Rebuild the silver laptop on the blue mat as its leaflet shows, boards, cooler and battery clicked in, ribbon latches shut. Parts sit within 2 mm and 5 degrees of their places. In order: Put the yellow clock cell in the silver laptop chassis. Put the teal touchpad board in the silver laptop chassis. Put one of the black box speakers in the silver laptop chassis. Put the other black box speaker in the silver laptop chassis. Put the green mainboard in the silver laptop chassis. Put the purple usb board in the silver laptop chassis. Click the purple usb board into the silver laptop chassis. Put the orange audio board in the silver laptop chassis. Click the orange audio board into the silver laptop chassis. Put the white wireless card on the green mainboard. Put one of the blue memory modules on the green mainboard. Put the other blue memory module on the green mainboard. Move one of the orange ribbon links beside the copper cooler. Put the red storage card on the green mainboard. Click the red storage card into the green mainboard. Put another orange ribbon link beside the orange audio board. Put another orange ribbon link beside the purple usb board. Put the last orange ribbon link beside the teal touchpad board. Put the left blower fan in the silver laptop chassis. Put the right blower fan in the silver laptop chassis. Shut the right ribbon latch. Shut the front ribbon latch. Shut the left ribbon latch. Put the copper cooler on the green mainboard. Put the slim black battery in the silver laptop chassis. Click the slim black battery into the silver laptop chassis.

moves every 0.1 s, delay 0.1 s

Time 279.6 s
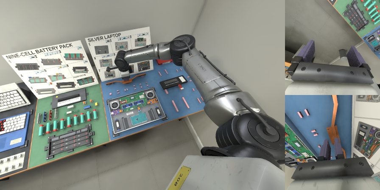C562 R472659368500600500476500597015e544582347 L366571219500600500568500573094e395539144 E452562

hold
R500500500501500500500
R500500500
hold
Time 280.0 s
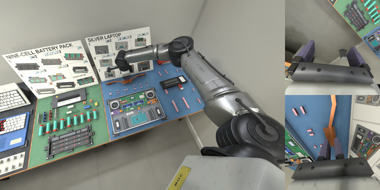C562 R472661370500600500471500596015e543583347 L366571219500600500568500573094e395539144 E452562

hold
hold
R500506500
R500511501499499501500
R500514500
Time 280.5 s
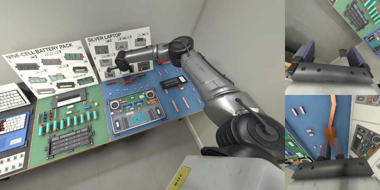C562 R472661370500600501471500596015e543583346 L366571219500600500568500573094e395539144 E452562

R500513500
R499511500e495503498
R499509500
R499505500
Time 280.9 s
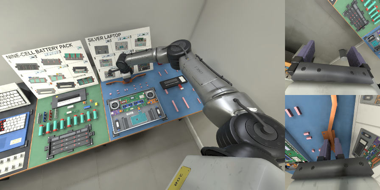C562 R472667370500600500470500595015e542586346 L366571219500600500568500573094e395539144 E452562

R501505500
hold
R501502500500500500491
hold
hold
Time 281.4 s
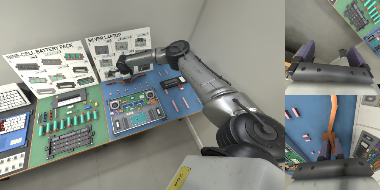C562 R471668370499600500470500595015e541587345 L366571219500600500568500573094e395539144 E452562

hold
hold
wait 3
R501492500
R501481497
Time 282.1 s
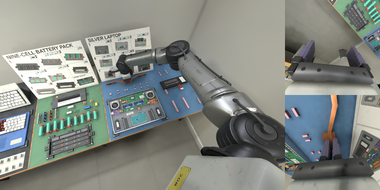C562 R471668370499600500470500595007e541587345 L366571219500600500568500573094e395539144 E452562

R504473487
R509474472
R515482456e523484507
R518492445e523488505
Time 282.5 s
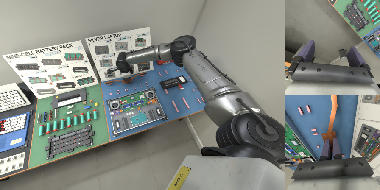C562 R473659365499600500470500595007e547582347 L366571219500600500568500573094e395539144 E452562

R518500444499500500500
R515503450
R512508460
R510511470
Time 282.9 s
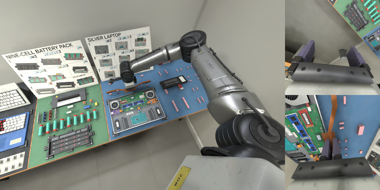C562 R480658343499600500470500595007e555579349 L366571219500600500568500573094e395539144 E452562

R506513482
R502513492
R500508498
hold
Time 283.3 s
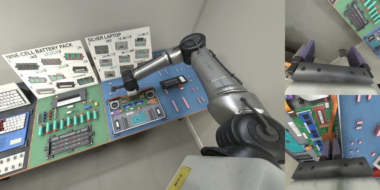C562 R482662335499600499470500595007e555581348 L366571219500600500568500573094e395539144 E452562

hold
hold
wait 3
R500501500
R500501499
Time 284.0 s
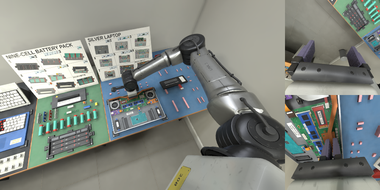C562 R482663335499600499470501595007e555582348 L366571219500600500568500573094e395539144 E452562

R500501499
R500502499
R500503500
R500504500
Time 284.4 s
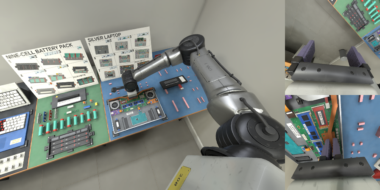C562 R482664334499600499470501595007e555582348 L366571219500600500568500573094e395539144 E452562

R500504500
R500503501
R500502501
R499501501
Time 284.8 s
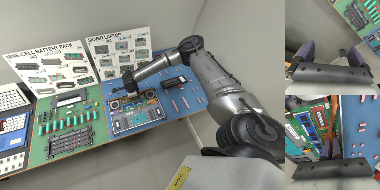C562 R483666335499600499470501595007e555583348 L366571219500600500568500573094e395539144 E452562

R499502501
hold
R500502500
R500502500
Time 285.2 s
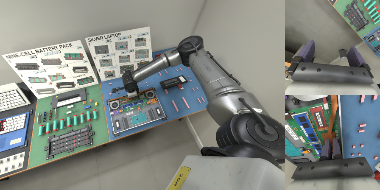C562 R482666335499600499470501595007e555584348 L366571219500600500568500573094e395539144 E452562

R500503500
R500503500
hold
hold
hold
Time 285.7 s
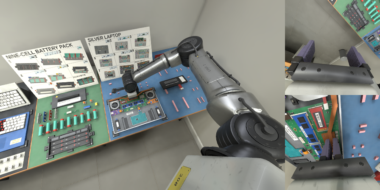C562 R482667335499600499470501595007e554584348 L366571219500600500568500573094e395539144 E452562

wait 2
R500504500
R500506500
R500509500
R500512500
R500513500e496503499
R500513501
hold
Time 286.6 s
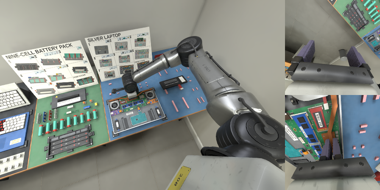C562 R482668335500600499470501595007e554584348 L366571219500600500568500573094e395539144 E452562

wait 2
R500507500
R500501500
R500500500
R500500500500500501504
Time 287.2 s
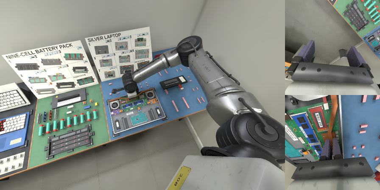C562 R482667335500600499470501595007e554584348 L366571219500600500568500573094e395539144 E452562

hold
hold
hold
R500500500500500500500
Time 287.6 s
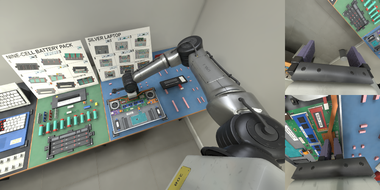C562 R482667335499600499470501595011e554584348 L366571219500600500568500573094e395539144 E452562

hold
hold
R500489500
R503479502
R516474509499500500500
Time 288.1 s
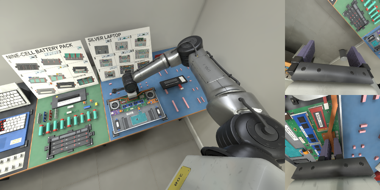C562 R482666335500600499470501595011e554583348 L366571219500600500568500573094e395539144 E452562

R533478516499500500540
R549485521498500499540
R558491524497499499540e558488496
R561495526497499499540e559489492
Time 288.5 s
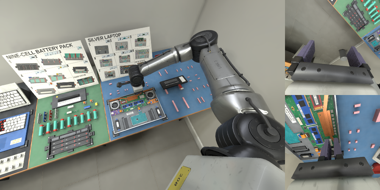C562 R494657340500600498470502595011e569578349 L366571219500600500568500573094e395539144 E452562

R560496527497499499540e555490489
R560499527497500498540e552493486
R561501527497500499540e550495483
R561503527498500499537e545495482
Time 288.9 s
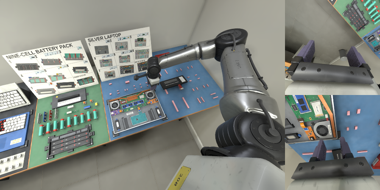C562 R519656350501600493469507595046e592574344 L366571219500600500568500573094e395539144 E452562

R560504526498499499500
R556505524498499499500
R551506522498500499500
R542507519498500499500
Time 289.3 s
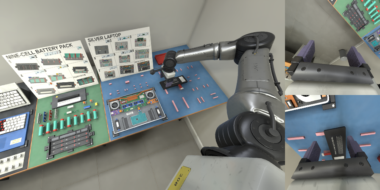C562 R544657361502599490468510594082e609572336 L366571219500600500568500573094e395539144 E452562

R533508515
R520510509
R511511505500500499500
R504508501
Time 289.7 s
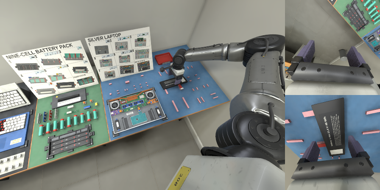C562 R558660367502599488468512594083e615572332 L366571219500600500568500573094e395539144 E452562

hold
hold
hold
hold
hold
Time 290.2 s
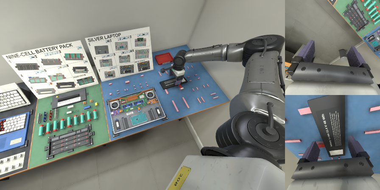C562 R559662367503599488468513594083e614572333 L366571219500600500568500573094e395539144 E452562

hold
R499506501
R498511501500501499500
R498514500
R499513499
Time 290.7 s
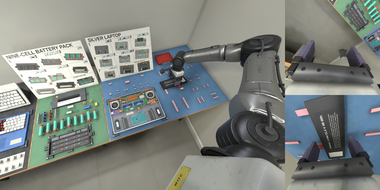C562 R559665367504599488469513594083e613573334 L366571219500600500568500573094e395539144 E452562

R500511499
R501508499
R501506499
hold
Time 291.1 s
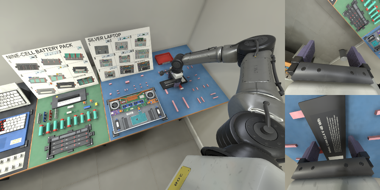C562 R559669367504599488469513594083e611574335 L366571219500600500568500573094e395539144 E452562

R500501500
hold
R500500500500500500483
hold
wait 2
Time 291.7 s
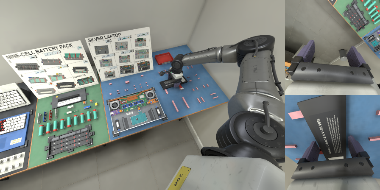C562 R559670367504599488469513594083e610574335 L366571219500600500568500573094e395539144 E452562

hold
hold
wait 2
R500489501
R498478500500498500500
